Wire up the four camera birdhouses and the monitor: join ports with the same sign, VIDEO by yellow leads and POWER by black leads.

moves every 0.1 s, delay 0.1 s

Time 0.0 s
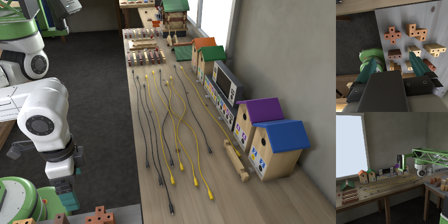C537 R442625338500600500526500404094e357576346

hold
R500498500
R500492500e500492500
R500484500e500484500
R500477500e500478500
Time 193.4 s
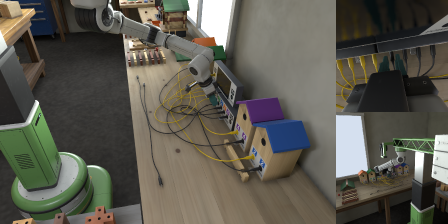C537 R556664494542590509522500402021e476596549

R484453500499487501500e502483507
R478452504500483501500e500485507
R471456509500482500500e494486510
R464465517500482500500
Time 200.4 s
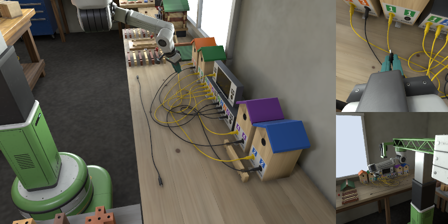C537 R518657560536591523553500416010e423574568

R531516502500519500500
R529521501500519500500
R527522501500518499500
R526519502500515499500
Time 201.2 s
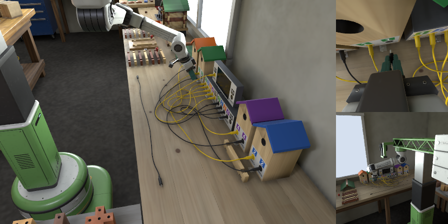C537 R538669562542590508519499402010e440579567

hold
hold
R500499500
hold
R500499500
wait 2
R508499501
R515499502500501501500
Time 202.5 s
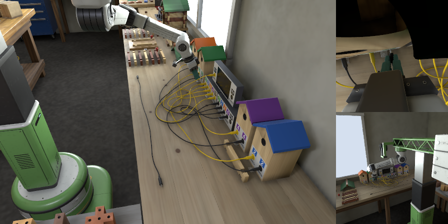C537 R543669563541591507519499402010e445580566

R512499502
R514499503
R512499502
R509499502
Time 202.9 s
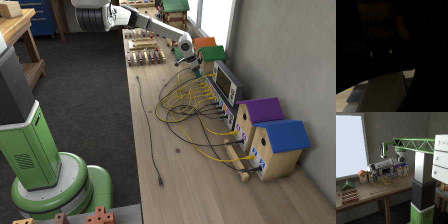C537 R545669563539592507519499402011e448580565

R504499501
R498499500
R497499500
hold
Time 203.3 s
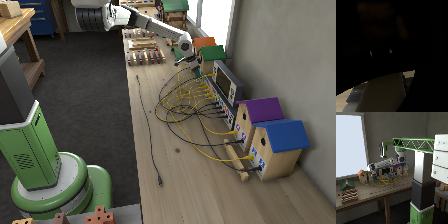C537 R545669563541591507519500402010e447581566

R498498499
Re501496501
hold
hold
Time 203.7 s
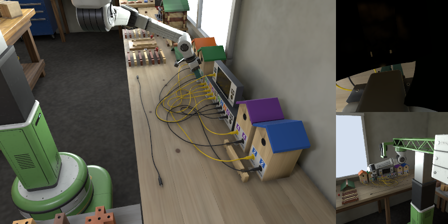C537 R545669563541591508519500402010e447580566

hold
Re496504500
Re491514498
Re488523495
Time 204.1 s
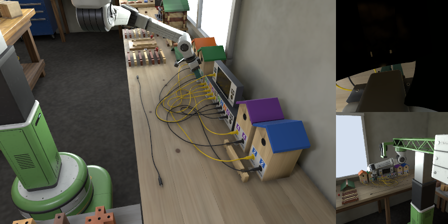C537 R545669563541591508519500402010e445583565

Re487526493
Re488526492
hold
hold
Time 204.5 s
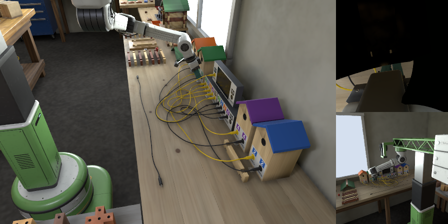C537 R545669563542591508519500402010e442592563

R497499500500500501510
hold
hold
hold
hold
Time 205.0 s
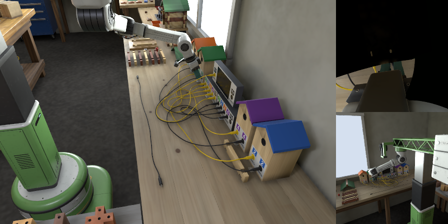C537 R545669563541591508519500402020e441592563

R496488498500501500500
R491471497500503500500
R486456496500506500500
R483451493500509500500
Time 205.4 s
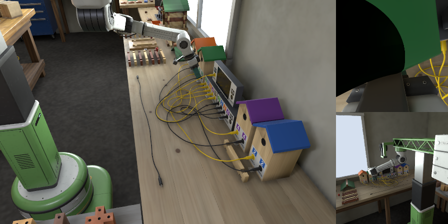C537 R542661562541591507516500401020e437587565

R482452485500511500500
R481457474500512500500
R482468461500512500500e486482504
R483480451499512500500e491486503
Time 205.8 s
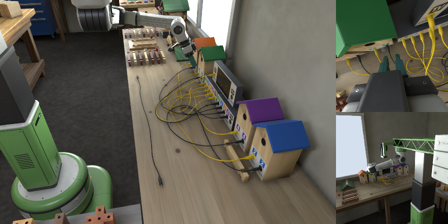C537 R535642554542591500500500400020e428578568

R485491446499512500500
R486497444500512500500
R487500443500512500500
R487500443499512500500e512502499
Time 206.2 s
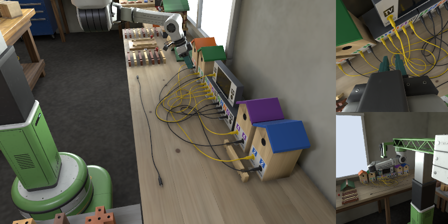C537 R528638532542591493483500401020e428577568

R487500444499512501500
R487500444500512500500
R487500443500512500500
R487499444500512500500
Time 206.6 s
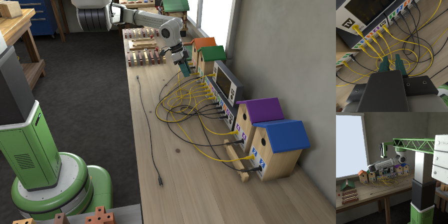C537 R523638508540591486466500406020e436579567

R487499444500511500500e533507495
R487500444500511500500e538508493
R487500443500512500500e543510489
R486500444500512501500e545513486
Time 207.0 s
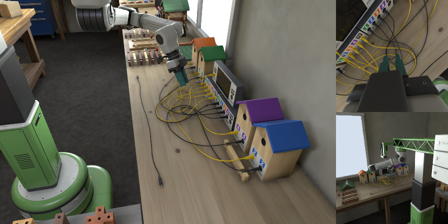C537 R517638484537591480451501413020e452583564

R486499444499512500500e547514480
R486499444499512500500e549515475
R486499444500512500500e552515470
R487500444500512500500e553515464
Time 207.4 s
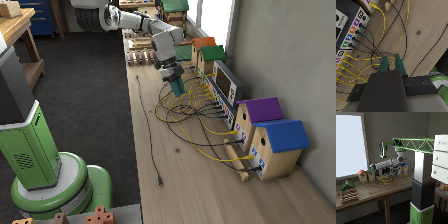C537 R512638461533591473437500423020e473589554

R487500444500512500500e552515459
R487499444500512500500e549514454
R486499444500512500500e546512450
R486500444499511500500e541511447
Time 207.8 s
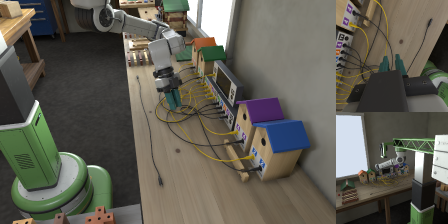C537 R506638437527591468424500435020e494595535

R486500444499511500500e537510445
R486499444500512500500e533507443
R486501445500512500500e528505442
R486503445499512500500
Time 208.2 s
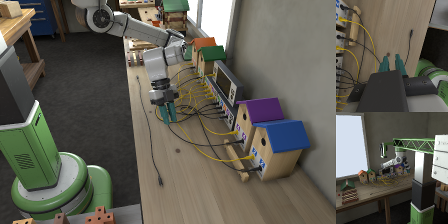C537 R500638413521591464414500449020e508598511

R486511448499512500500
R488521451500512499500
R490534460500512499500
R491544469499511500500e495515479
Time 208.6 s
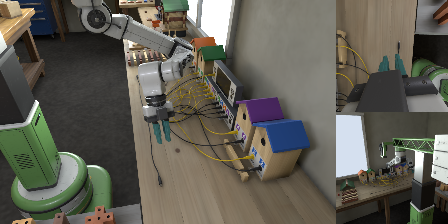C537 R495645392515591461407500464020e512602491

R494546479499510500500
R497543486500508500500
R498529493500505500500
R499512498
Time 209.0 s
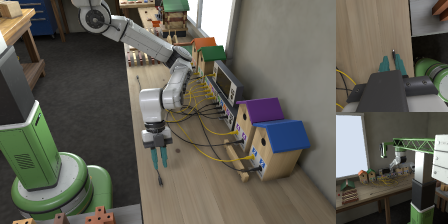C537 R493663383510591459403500477020e509608487

hold
hold
R500510501500500500496
R500521502
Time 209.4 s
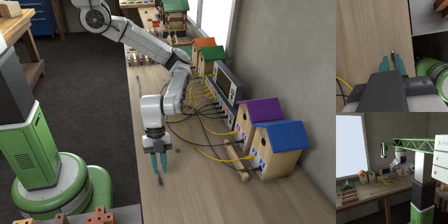C537 R492665383510591459402500478020e508609488

R499525501
R500523501
R499519501e497505501
R500514500
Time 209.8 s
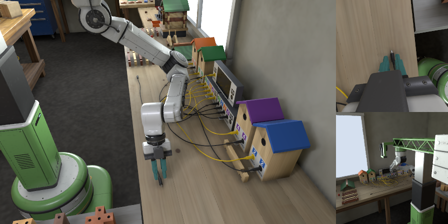C537 R492675384509591459402500478016e506613488

R500507500
hold
hold
R500500500500500500483
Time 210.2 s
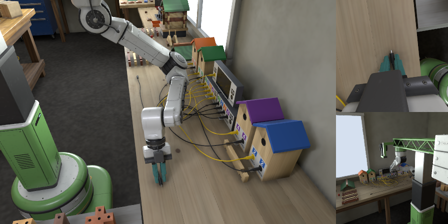C537 R492677384510591459402500478016e506613488

hold
hold
hold
hold
hold
